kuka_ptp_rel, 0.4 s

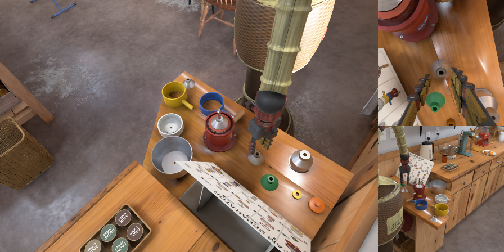R joints 80 44 33 79 0 24 -48, 138 -583 87, 0 0 -100, 51 86 0, 42. Torso joints 410. Base. Camera 209 -1047 921, -35 43 -83, 87 49 -11

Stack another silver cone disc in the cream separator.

PTP_REL {A1 -0.42, A2 0.76, A3 0.07, A4 -0.56, A5 -0.02, A6 -0.27, A7 0.43}
